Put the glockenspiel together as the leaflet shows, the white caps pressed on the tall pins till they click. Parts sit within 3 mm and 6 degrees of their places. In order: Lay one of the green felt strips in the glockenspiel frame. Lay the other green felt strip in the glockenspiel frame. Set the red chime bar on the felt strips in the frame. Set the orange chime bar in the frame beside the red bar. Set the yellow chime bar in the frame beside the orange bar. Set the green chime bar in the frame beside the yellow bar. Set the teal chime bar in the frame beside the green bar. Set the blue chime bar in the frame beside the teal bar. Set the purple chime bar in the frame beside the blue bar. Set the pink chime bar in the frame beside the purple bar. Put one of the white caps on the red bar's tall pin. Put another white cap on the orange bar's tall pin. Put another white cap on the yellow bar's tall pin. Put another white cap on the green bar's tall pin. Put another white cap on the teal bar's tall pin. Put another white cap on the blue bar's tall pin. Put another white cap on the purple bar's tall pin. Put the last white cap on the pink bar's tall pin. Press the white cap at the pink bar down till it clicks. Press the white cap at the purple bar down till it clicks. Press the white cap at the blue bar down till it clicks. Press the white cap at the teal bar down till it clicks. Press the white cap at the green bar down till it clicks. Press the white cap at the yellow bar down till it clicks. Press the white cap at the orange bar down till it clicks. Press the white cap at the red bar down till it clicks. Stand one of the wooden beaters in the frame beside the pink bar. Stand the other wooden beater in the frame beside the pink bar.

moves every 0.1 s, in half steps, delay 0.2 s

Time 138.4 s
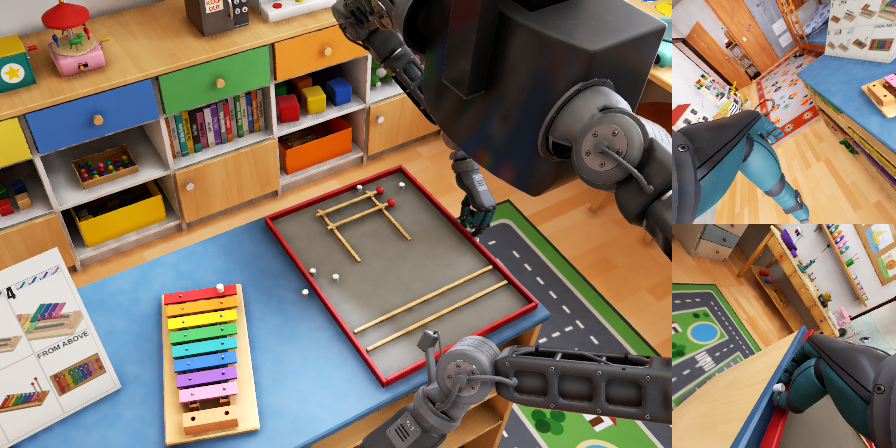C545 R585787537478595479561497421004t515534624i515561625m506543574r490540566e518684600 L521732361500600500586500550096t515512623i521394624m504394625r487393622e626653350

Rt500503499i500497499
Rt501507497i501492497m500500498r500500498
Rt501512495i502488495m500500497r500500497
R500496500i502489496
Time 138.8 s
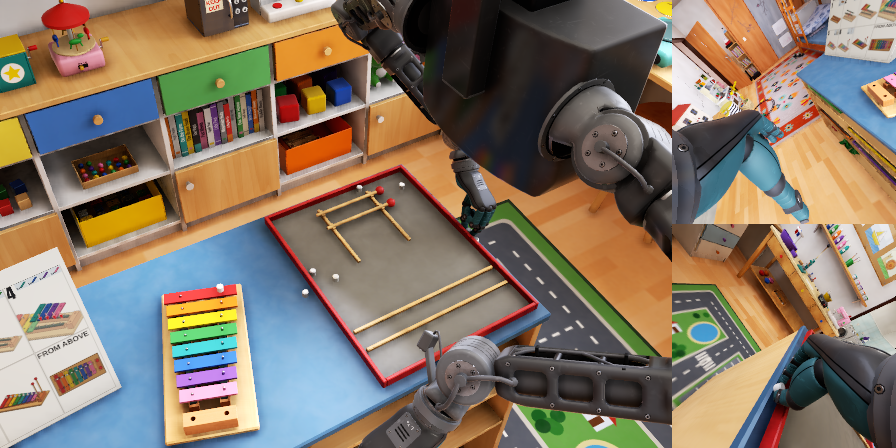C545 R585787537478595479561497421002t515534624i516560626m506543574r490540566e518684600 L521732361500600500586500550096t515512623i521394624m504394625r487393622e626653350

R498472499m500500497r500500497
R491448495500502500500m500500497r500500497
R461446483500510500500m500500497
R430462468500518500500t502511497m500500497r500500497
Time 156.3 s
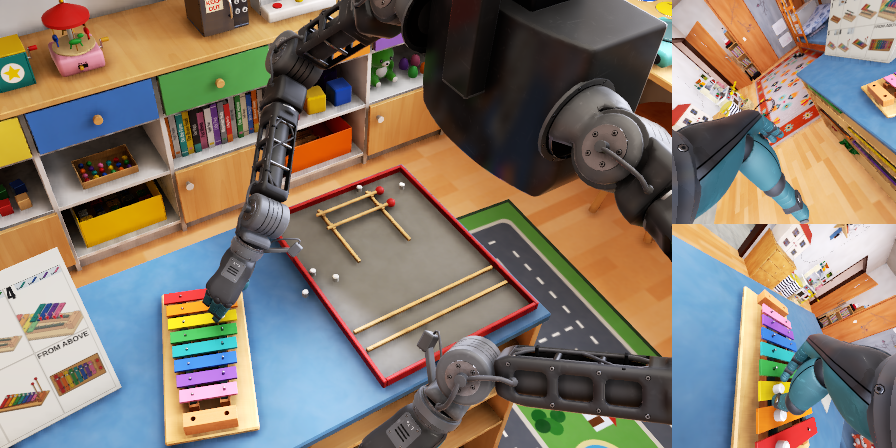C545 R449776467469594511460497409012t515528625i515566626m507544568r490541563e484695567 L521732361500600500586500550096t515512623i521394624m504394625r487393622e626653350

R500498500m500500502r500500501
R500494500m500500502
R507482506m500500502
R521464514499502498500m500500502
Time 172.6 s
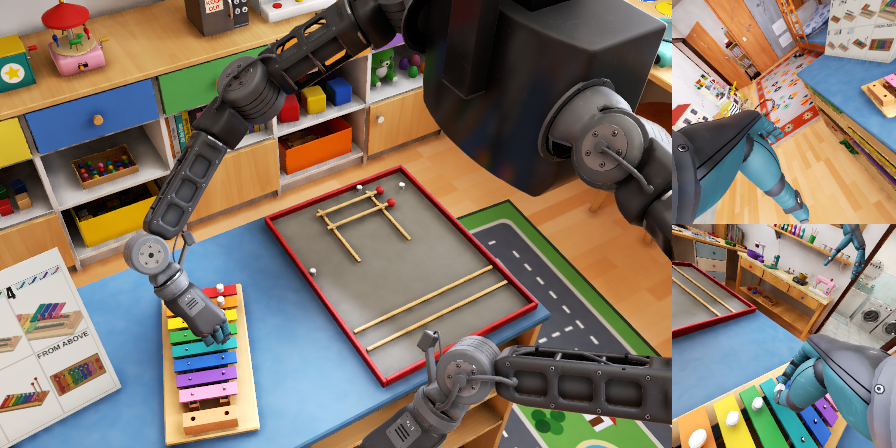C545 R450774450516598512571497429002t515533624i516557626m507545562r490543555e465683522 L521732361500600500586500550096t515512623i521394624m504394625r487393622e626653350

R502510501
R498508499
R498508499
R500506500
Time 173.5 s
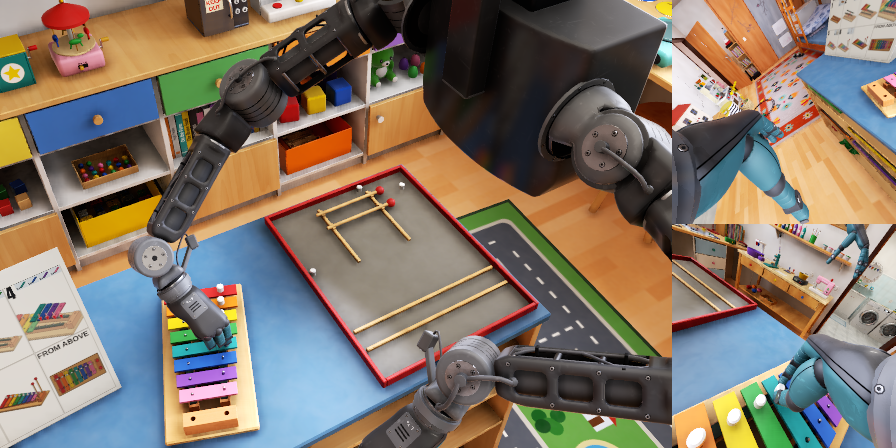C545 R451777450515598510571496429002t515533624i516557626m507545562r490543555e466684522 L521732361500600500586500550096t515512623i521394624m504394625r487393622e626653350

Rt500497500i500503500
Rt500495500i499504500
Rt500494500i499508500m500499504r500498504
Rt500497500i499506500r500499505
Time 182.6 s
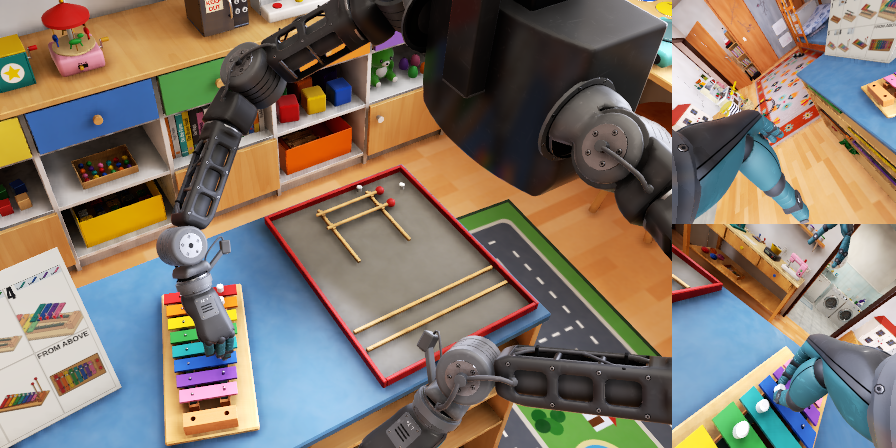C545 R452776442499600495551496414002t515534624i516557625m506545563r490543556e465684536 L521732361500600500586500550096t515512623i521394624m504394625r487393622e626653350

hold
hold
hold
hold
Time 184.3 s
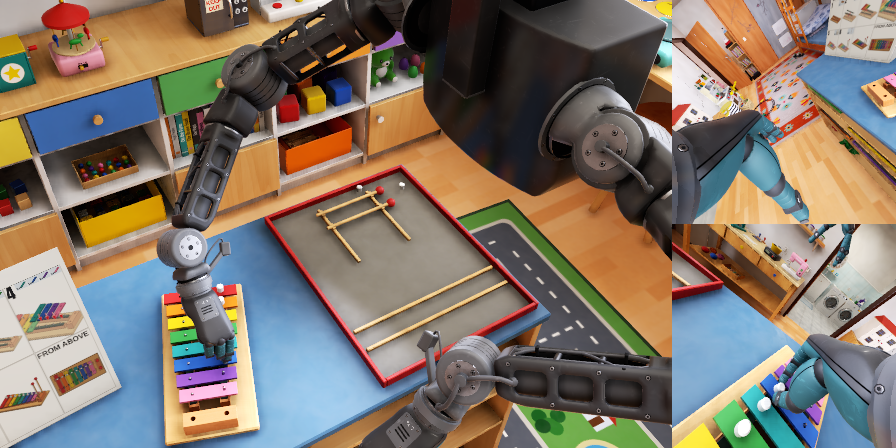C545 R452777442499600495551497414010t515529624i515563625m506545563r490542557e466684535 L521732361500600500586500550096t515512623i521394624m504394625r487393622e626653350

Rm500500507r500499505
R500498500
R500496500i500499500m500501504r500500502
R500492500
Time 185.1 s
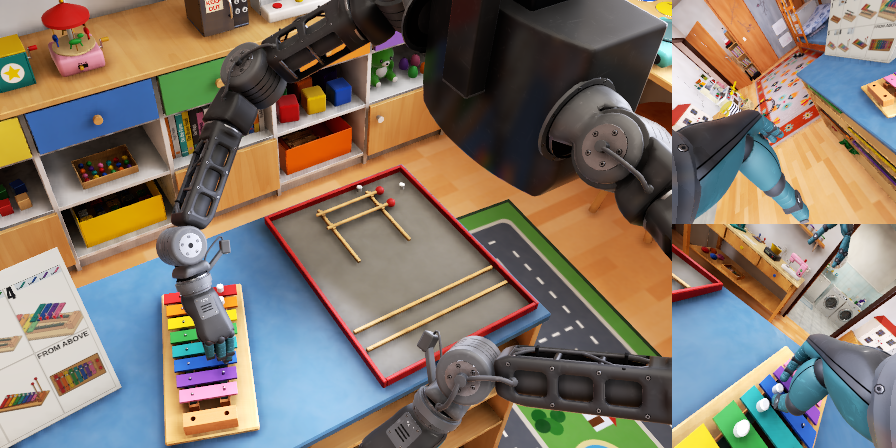C545 R452774443499600495551497414012t515528624i515566625m507543574r490540566e465682539 L521732361500600500586500550096t515512623i521394624m504394625r487393622e626653350

R564498589501484498500e506480583
R569506596501484498500e510480582
R567504594501484498500e515480579
R567504594501484498500e519480574
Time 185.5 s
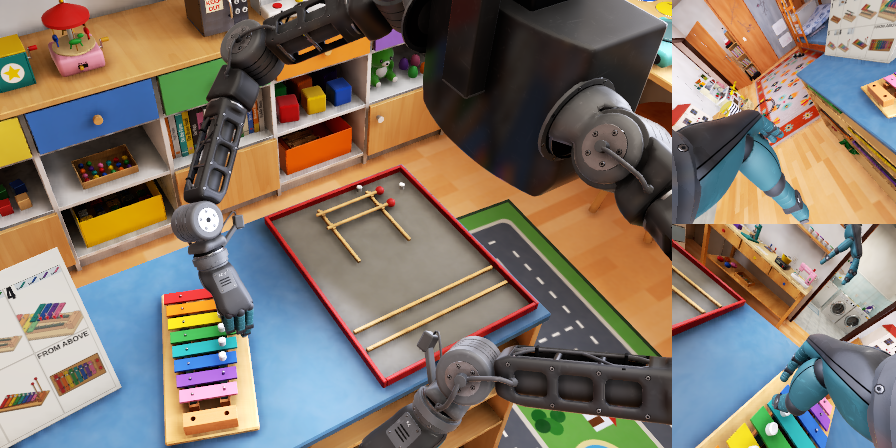C545 R463770458499600496559497419012t515528624i515566625m507544574r490540566e465677555 L521732361500600501586500550096t515512623i521394624m504394625r487393622e626653350

R569504594501482498500
R569504594502482499500
R567504594502484499500
R567504594502484499500
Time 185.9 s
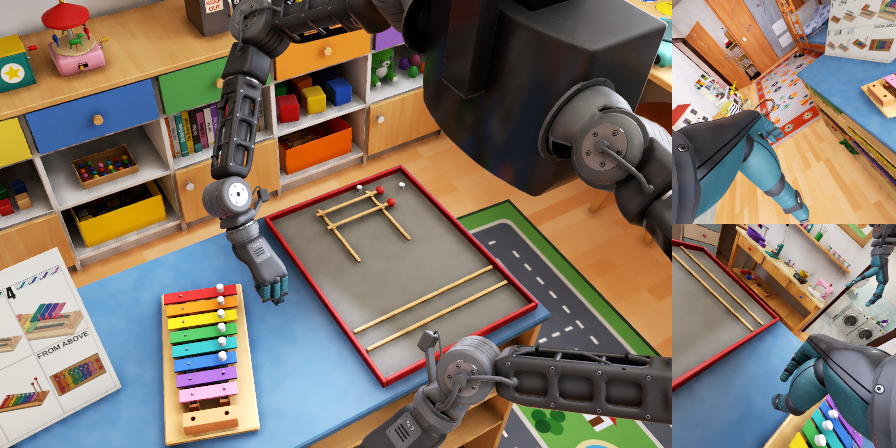C545 R477771478500600496568497426012t515528624i515566625m507544574r490540566e470673571 L521732361500600500586500550096t515512623i521394624m504394625r487393622e626653350

R567504594501484498500
R567504594500484500500
R567504594500484500500
R569504594502484499500
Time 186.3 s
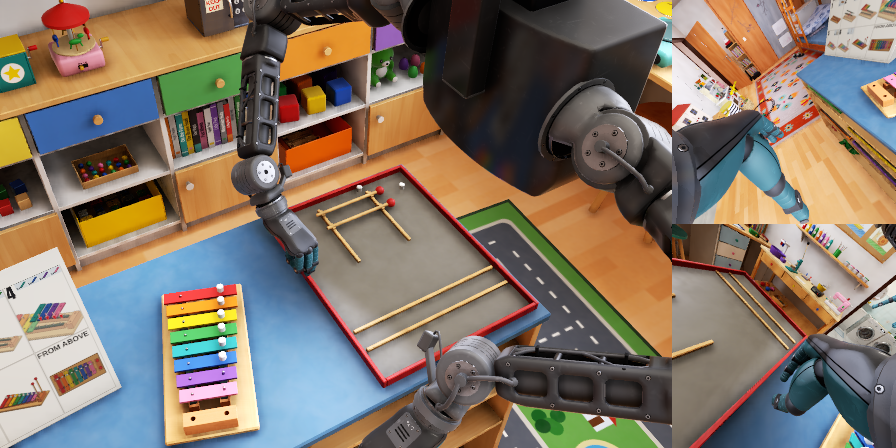C545 R491771497501600496576497435012t515528624i515566625m507544574r490540566e477668584 L521732361500600501586500550096t515512623i521394624m504394625r487393622e626653350

R569504594502484499500
R567502594502484499500
R567502596501482498500
R567504596501482498500
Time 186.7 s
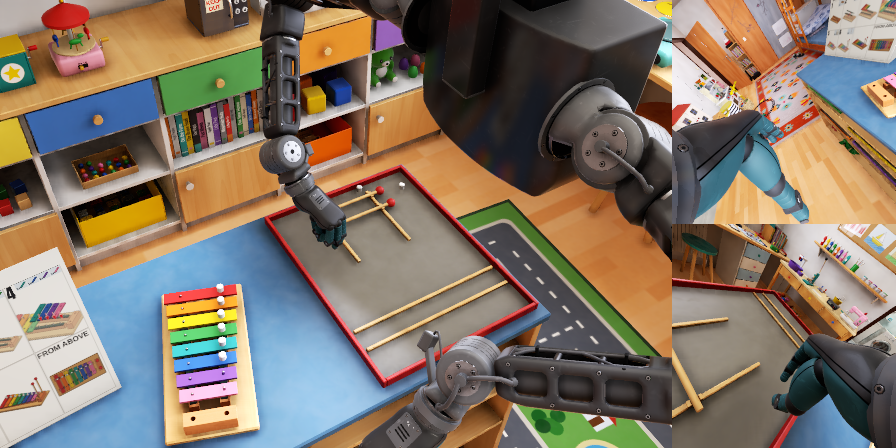C545 R504772514501600497582497442012t515528624i515566625m507544574r490540566e482663591 L521732361500600501586500550096t515512623i521394624m504394625r487393622e626653350

R567504594502484499500
R567504594502484501500
R567502594500484500500
R569502596501484498500
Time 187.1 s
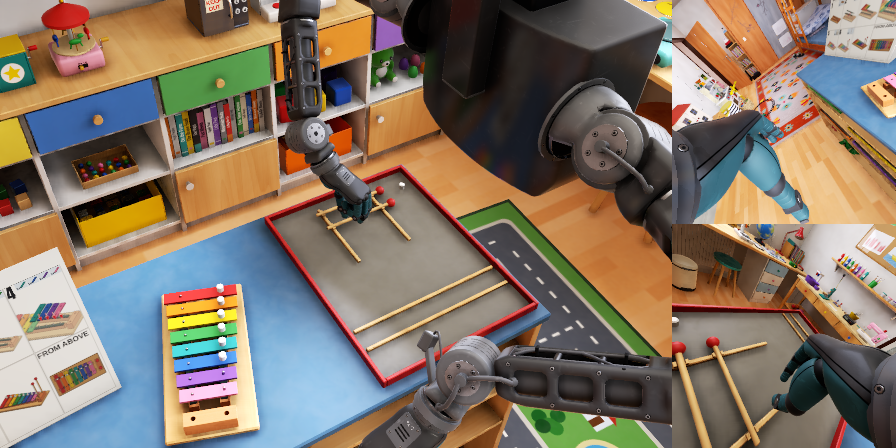C545 R518772534502600498588497453012t515528624i515566625m507544574r490540566e488655599 L521732361500600500586500550096t515512623i521394624m504394625r487393622e626653350

R569504594502484499500
R567504594502484501500
R566506591502484501500
R563510588501484498500
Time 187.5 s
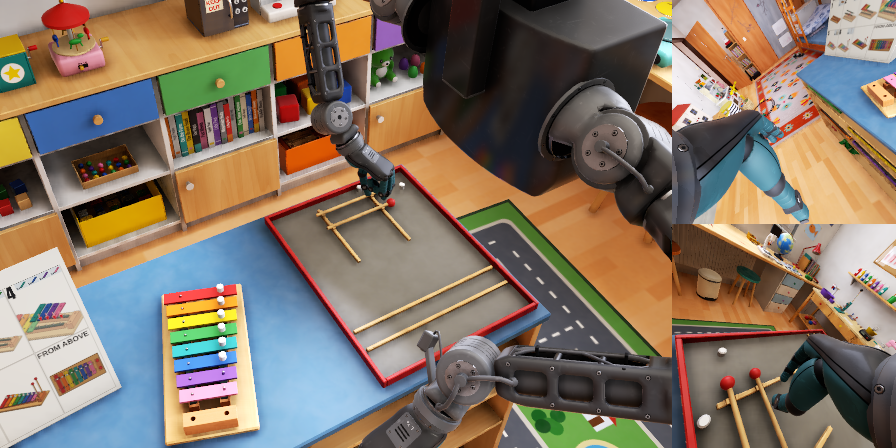C545 R534773556503600498593497464012t515528624i515566625m507544574r490540566e494647603 L521732361500600500586500550096t515512623i521394624m504394625r487393622e626653350

R550522568501488498500
R530536542500492500500
R514536518
hold
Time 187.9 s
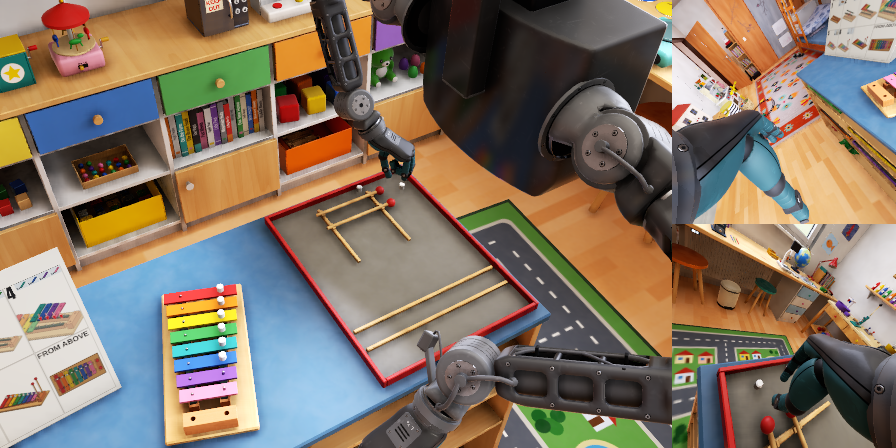C545 R545776572503600499596497473012t515528624i515566625m507544574r490540566e495649604 L521732361500600500586500550096t515512623i521394624m504394625r487393622e626653350

R499504502
hold
hold
R507506504
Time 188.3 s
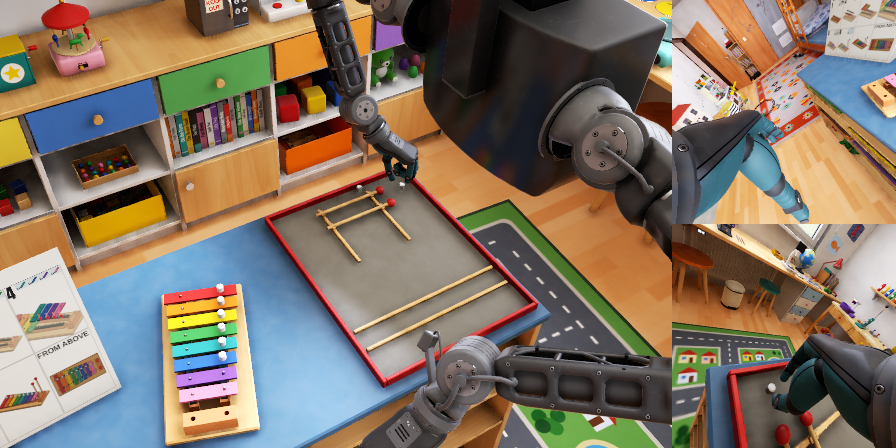C545 R546780573503600499597497474012t515528624i515566625m507544574r490540566e494651603 L521732361500600500586500550096t515512623i521394624m504394625r487393622e626653350

R512512510
R510520507501500498500
R504524501
R500524500
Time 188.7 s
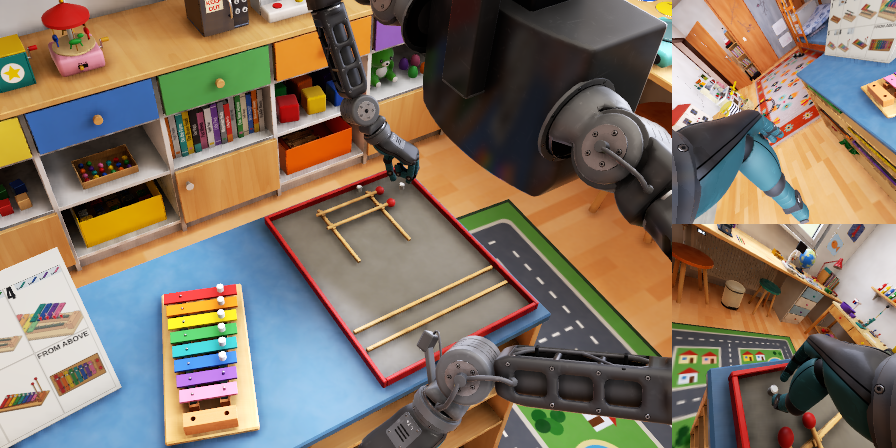C545 R547781574503600499597497474012t515528624i515566625m507544574r490540566e494652603 L521732361500600500586500550096t515512623i521394624m504394625r487393622e626653350

R500520500
hold
hold
hold
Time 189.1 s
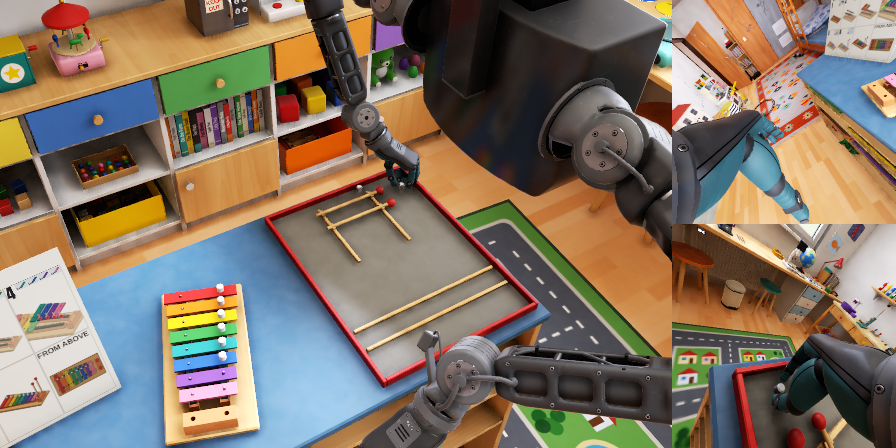C545 R548785574503600499597496474012t515528624i515566625m507544574r490540566e493657601 L521732361500600500586500550096t515512623i521394624m504394625r487393622e626653350

R500502500
Rt500505500i500495500
R500500500
Ri500495500
Rt500505500i501495500
R500498500t500504500i501495500
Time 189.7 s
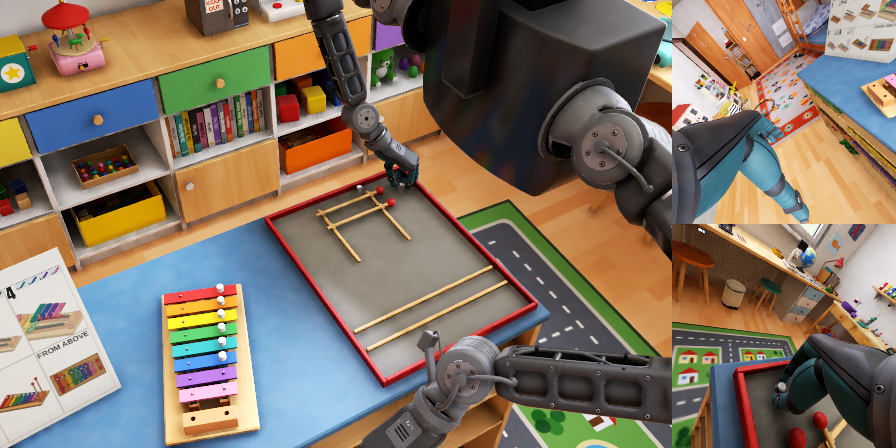C545 R548786575503600499597497474006t515532624i515562626m507544574r490540566e493657601 L521732361500600500586500550096t515512623i521394624m504394625r487393622e626653350

Rt500505500i501494500
Rt500503499i500496499
Rt501508497i501491497m500500498r500500498
R500496500t501513495i502487494m500500497r500500497
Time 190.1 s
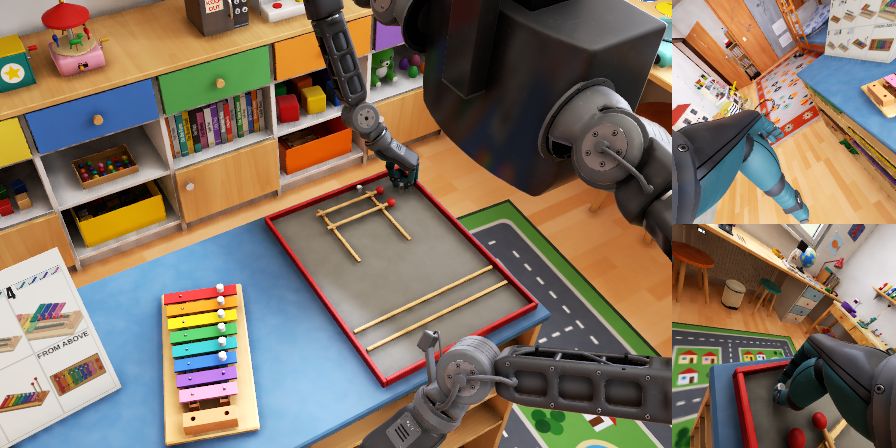C545 R548785574503600499597496474003t515533625i516559626m507544574r490540566e493657601 L521732361500600500586500550096t515512623i521394624m504394625r487393622e626653350

R499470498i502488495
R493444490t501515495i502487495m500500497r500500497
R473446461500502500500t501514496m500500497r500500497
R453464429500506500500m500500497
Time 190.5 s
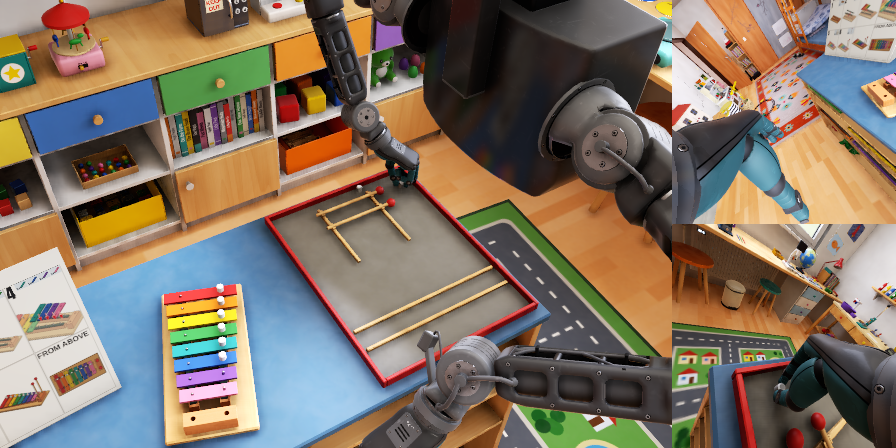C545 R548783574504600499597496474002t515534624i516557625m507544571r490540563e494655602 L521732361500600500586500550096t515512623i521394624m504394625r487393622e626653350

R440482409500506500500m500500497r500500497
R435492405500506500500
R435496405500508500500m500500497r500501497
R436496401500508500500
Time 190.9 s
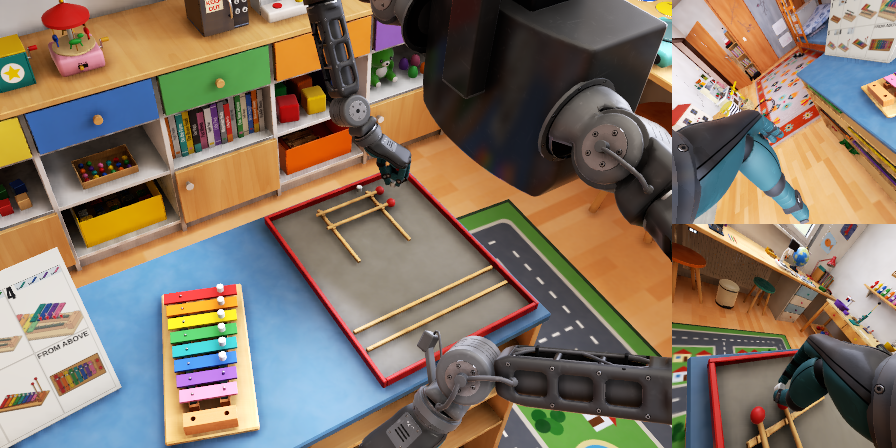C545 R538775560503600499596497471001t515534624i516558625m507544567r490540560e493650602 L521732361500600500586500550096t515512623i521394624m504394625r487393622e626653350

R436494401500508500500m500500497r500501498
R434494403500506500500
R435496405500506500500
R435496405500508500500m500501498r500501499
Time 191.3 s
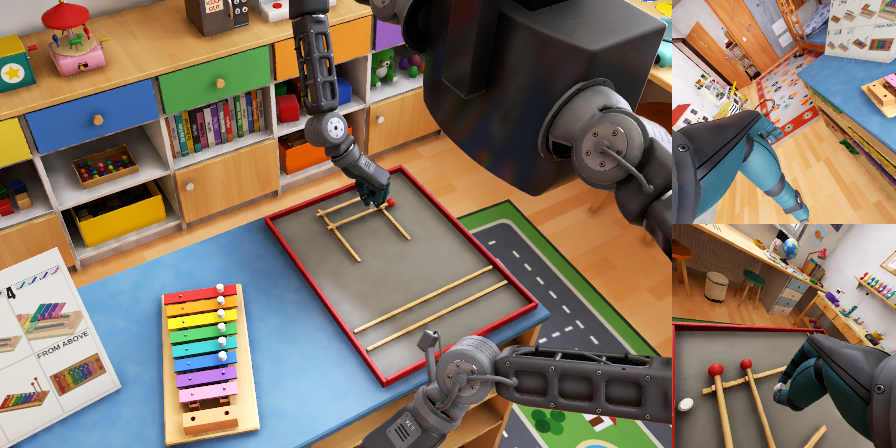C545 R525774540503600499594497466001t515534624i516558625m507544565r490541557e489657598 L521732361500600500586500550096t515512623i521394624m504394625r487393622e626653350

R435496405500508500500e466538459
R435494405498508501500e463534454
R434494403498506501500
R436494403500506500500
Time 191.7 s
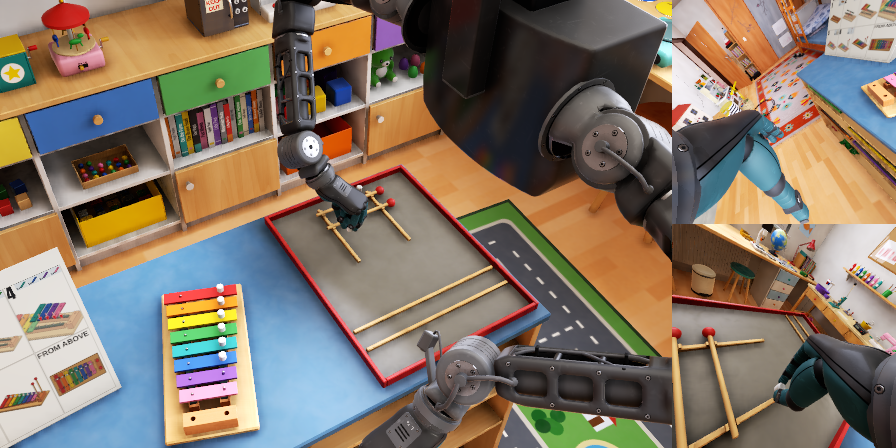C545 R511773520503600499592497462002t515535624i516558625m507545562r490542556e482665590 L521732361500600500586500550096t515512623i521394624m504394625r487393622e626653350

R436496403500508500500
R435496405500508500500
R435494405500508500500
R435494405499506502500
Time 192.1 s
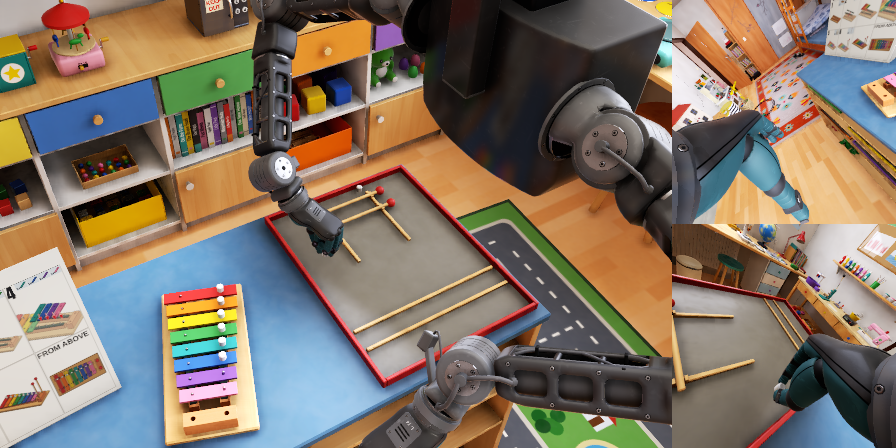C545 R497772500503600499590496457002t515535624i516558625m507545562r490542556e475674578 L521732361500600500586500550096t515512623i521394624m504394625r487393622e626653350

R436494403499506502500
R435494405500506500500e472522422
R435494405498508499500e473518418
R435494405499508502500
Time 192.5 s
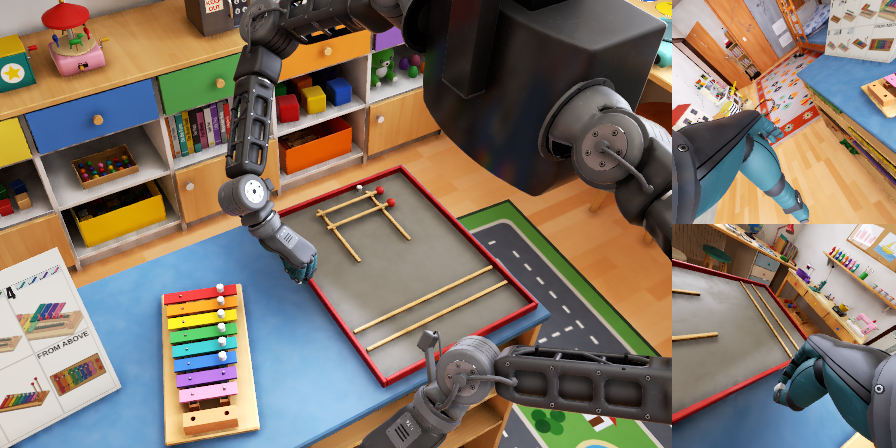C545 R484771480503600499588497453002t515535624i516558625m507545562r490542556e470680563 L521732361500600500586500550096t515512623i521394624m504394625r487393622e626653350

R437496406499508502500
R438494404500506500500
R435494405500506500500
R435494405499508502500
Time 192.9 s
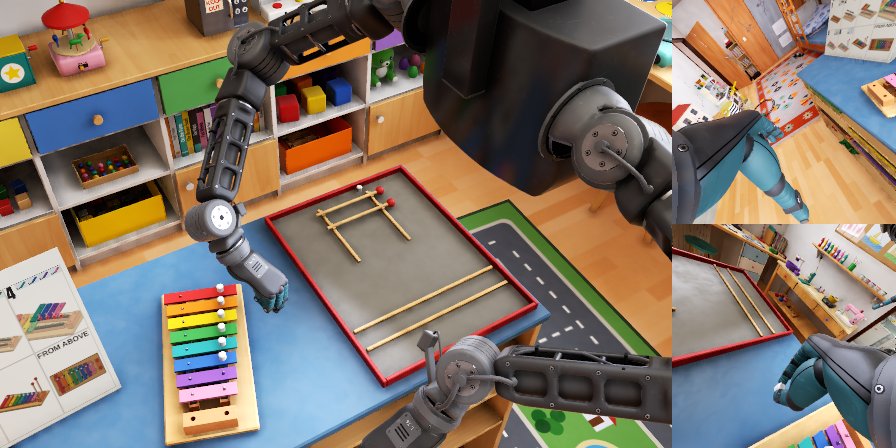C545 R472770463503600499586497449002t515535624i516558625m507545562r490542556e467683550 L521732361500600500586500550096t515512623i521394624m504394625r487393622e626653350

R437498406499508502500e501500392
R441502413499506502500e507498388
R456516436499504502500e516502405
R473530463e522510429
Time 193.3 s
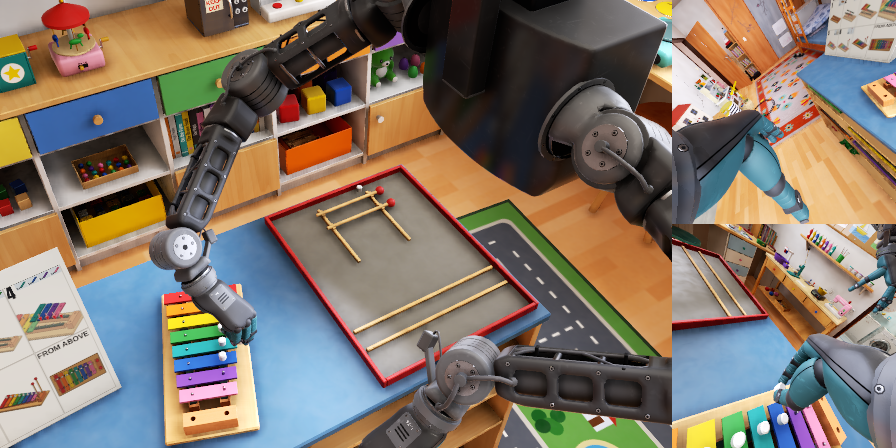C545 R458769441503600498583496444002t515535624i516558625m507545562r490542556e467685522 L521732361500600500586500550096t515512623i521394624m504394625r487393622e626653350

R489526487e515508463
hold
hold
hold
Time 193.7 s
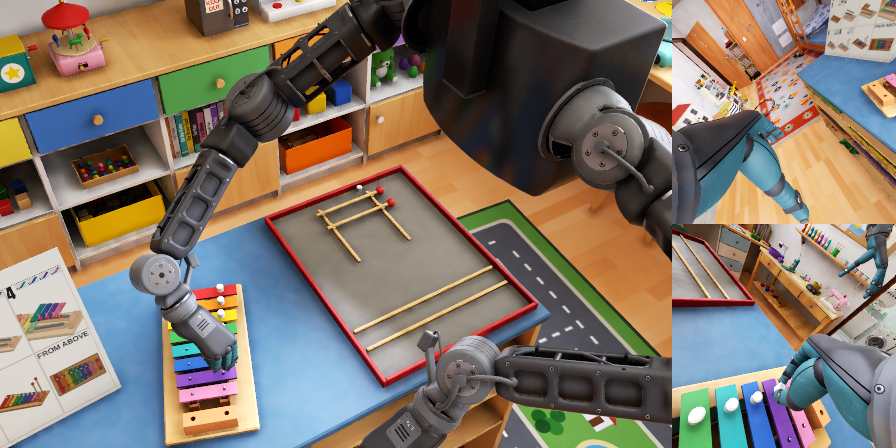C545 R453774434503600498582496443002t515535624i516558625m507545562r490542556e470686513 L521732361500600500586500550096t515512623i521394624m504394625r487393622e626653350

hold
R500506500498500501500
R500510500
R502512501498500499500
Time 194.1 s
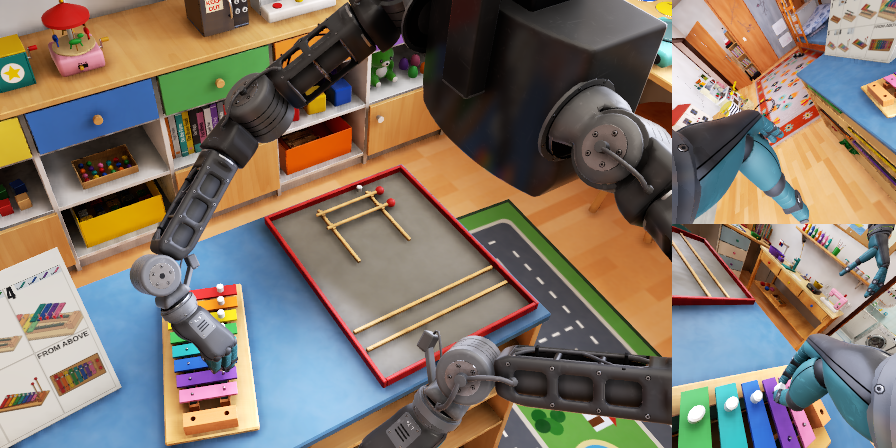C545 R453774434503600498582497443002t515535624i516558625m507545562r490542556e470686513 L521732361500600500586500550096t515512623i521394624m504394625r487393622e626653350

R502508499498500499500
R500508500
R499510502
R500508500
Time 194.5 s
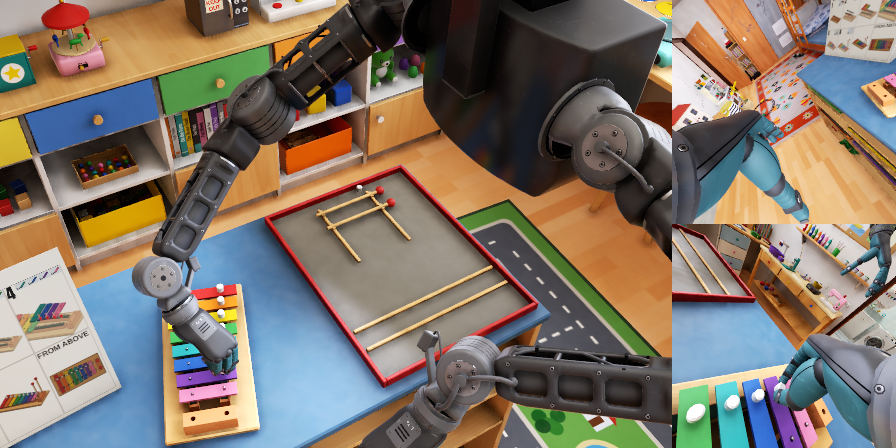C545 R453776434502600496582496443002t515535624i516558625m507545562r490542556e471687512 L521732361500600500586500550096t515512623i521394624m504394625r487393622e626653350

hold
hold
Rt502512496i502488496r500501500
Rt501505499i501494499
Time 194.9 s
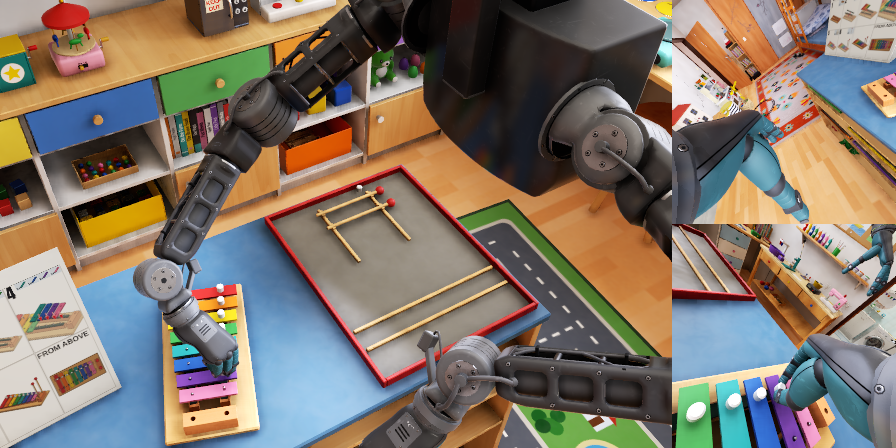C545 R453777434502600496582496443002t515535624i516558625m507545562r490542556e471688512 L521732361500600500586500550096t515512623i521394624m504394625r487393622e626653350

Rt500499500i500501500r500499500
Rt500497500i500502500r500499500
Rt500496500i500504499
Rt500494500i499506500m500500502r500499503
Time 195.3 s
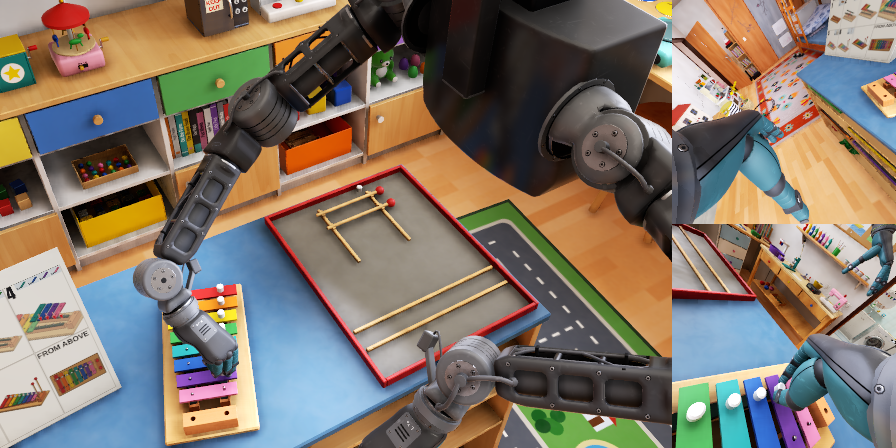C545 R453777434502600496582496443005t515533625i516560626m507545562r490542556e471688512 L521732361500600500586500550096t515512623i521394624m504394625r487393622e626653350

Rt500496500i499505500m500499507r500499505
Rm500499505r500498506
Rm499499507r500499506
Rm499500505r500499505
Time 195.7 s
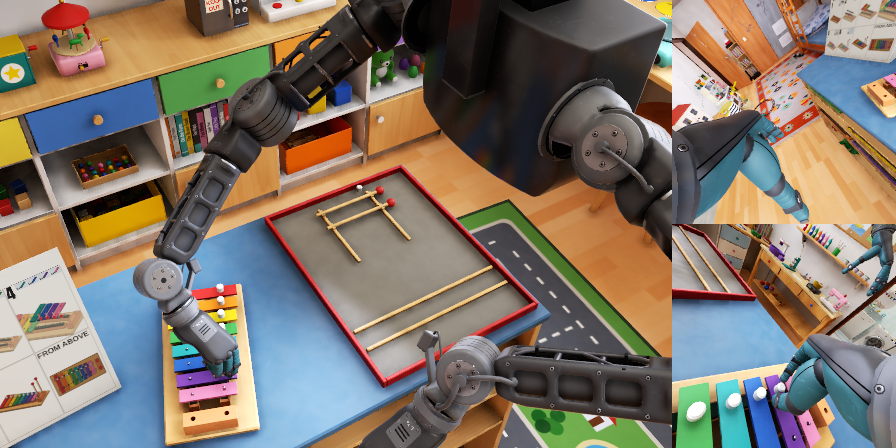C545 R453777434502600496582496443012t515528624i515565626m507544566r490541559e471687512 L521732361500600500586500550096t515512623i521394624m504394625r487393622e626653350

R500498500m500500505
R500496500m500500502r500500502
R500492500m500500502
R506478510500498500500
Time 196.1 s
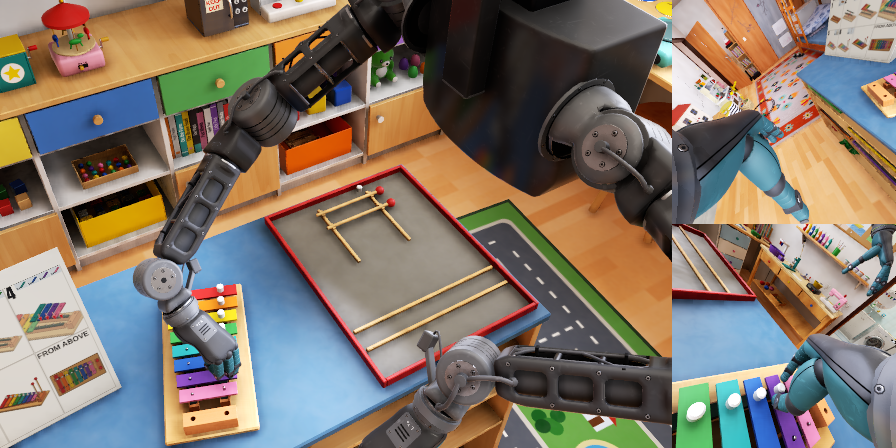C545 R453777434502600496582496443012t515528624i515566626m506544572r490540565e471687512 L521732361500600500586500550096t515512623i521394624m504394625r487393622e626653350

R512460524500494500500
R523464552502488501500m500500501
R538484579502482499500e480488586
R550500595502478499500e487490590
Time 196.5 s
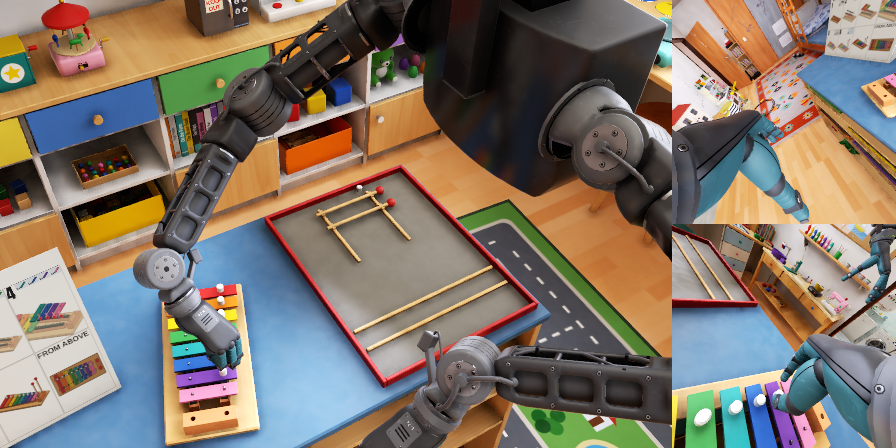C545 R455770439502600497585497447012t515528624i515566626m506543574r490540566e467685522 L521732361500600500587500550096t515512623i521394624m504394625r487393622e626653350

R551502599502476499500e492490587
R550502597502476499500e498490582
R550502597504476499500e501488577
R549502599504476499500e504486574
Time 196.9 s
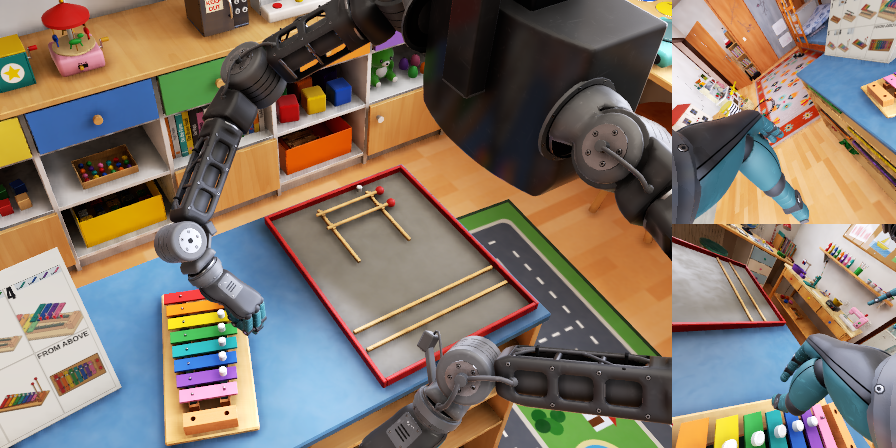C545 R464770456502600498591497459012t515528624i515566626m506543574r490540566e465684536 L521732361500600501586500550096t515512623i521394624m504394625r487393622e626653350

R549502599502476499500e507484572
R549502599502476499500e510482569
R550502597504476499500e511480565
R550502597504476499500e514480562
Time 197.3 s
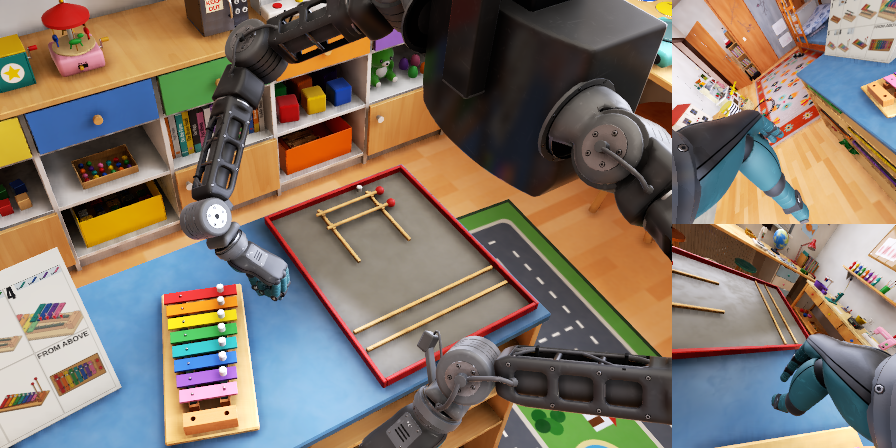C545 R476770479502600501597498478012t515528624i515566626m506543574r490540566e467680556 L521732361500600501586500550096t515512623i521394624m504394625r487393622e626653350

R550502597504478499500e516478561
R549502599504478499500e519476559
R550502597504476499500e519476557
R552502598502476499500e522474556
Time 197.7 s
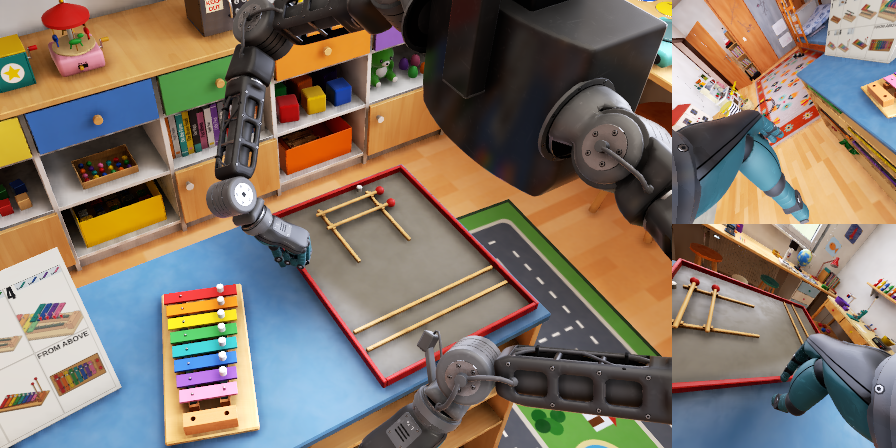C545 R485771497502600503600499492012t515528624i515566626m506543574r490540566e469676566 L521732361500600500586500550096t515512623i521394624m504394625r487393622e626653350

R550502597502476499500
R549502599504476499500
R549502599504476499500
R550500597504476501500
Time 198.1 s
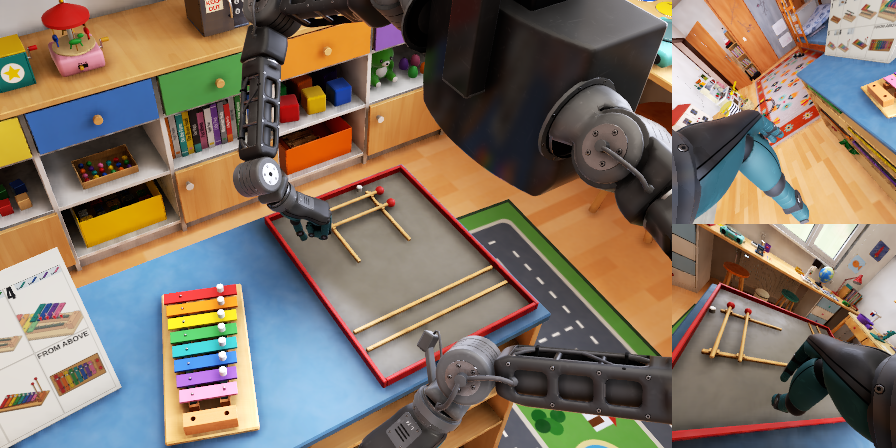C545 R496771520501600506599498511012t515528624i515566626m506543574r490540566e475669580 L521732361500600500586500550096t515512623i521394624m504394625r487393622e626653350

R551502599504476499500
R550502597502476499500
R550502597502478499500
R551500599504478501500
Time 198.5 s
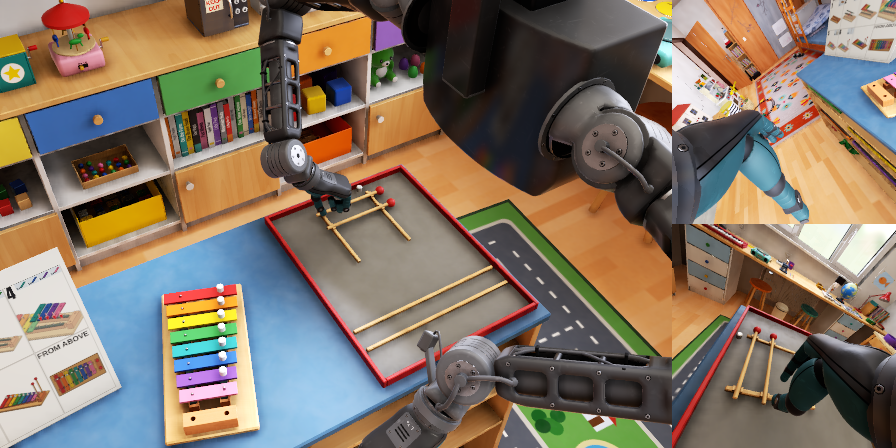C545 R507771540500600508596498528012t515528624i515566626m506543574r490540566e481663590 L521732361500600500586500550096t515512623i521394624m504394625r487393622e626653350

R551500599504476501500
R548506595504476499500
R544512587502480499500
R532524563502486501500
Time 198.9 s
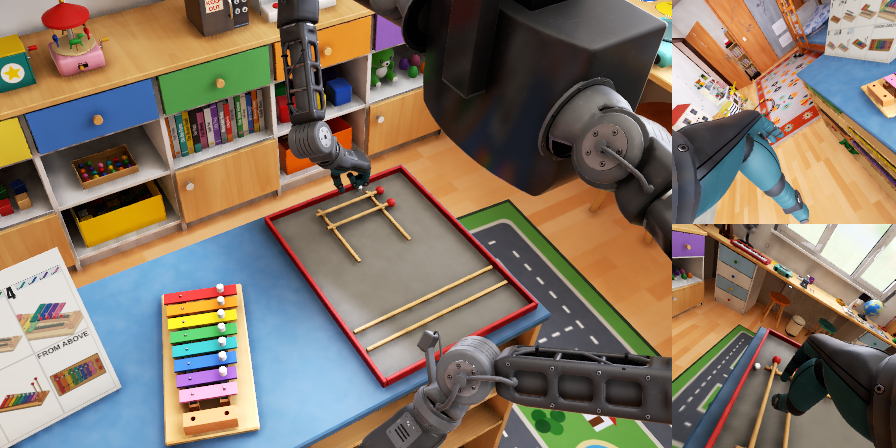C545 R516771558499600509591497542012t515528624i515566626m506543574r490540566e486658596 L521732361500600501586500550096t515512623i521394624m504394625r487393622e626653350

R518536538502490501500
R506532514
R501516502
hold
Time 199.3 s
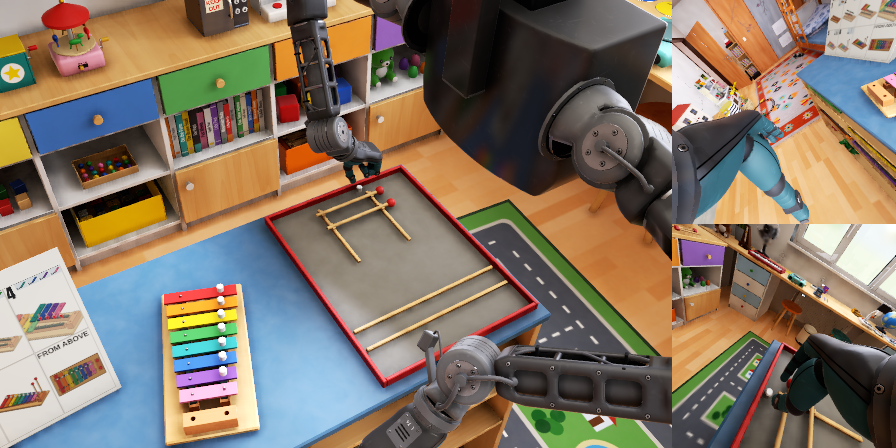C545 R521777570498599510586497550012t515528624i515566626m506543574r490540566e489657598 L521732361500600500586500550096t515512623i521394624m504394625r487393622e626653350

hold
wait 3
R501500498
hold
hold
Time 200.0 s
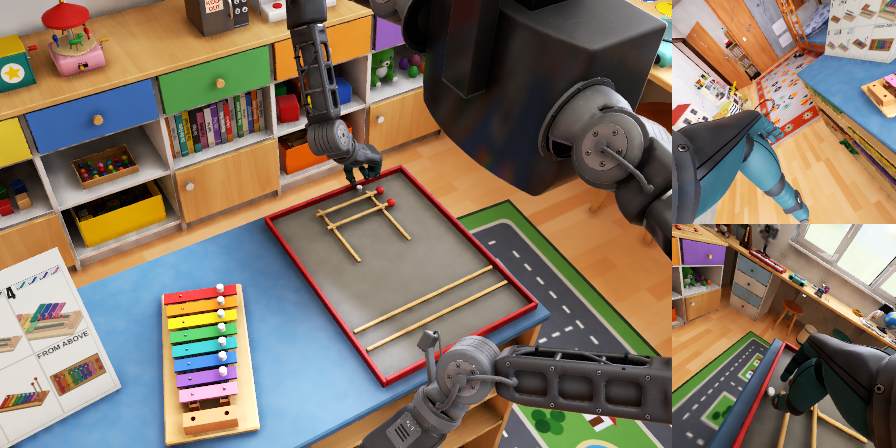C545 R521778570498599511586496550012t515528624i515566626m506543574r490540566e488659598 L521732361500600500586500550096t515512623i521394624m504394625r487393622e626653350

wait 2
R501502504
R499502510
R499504512
R499506510
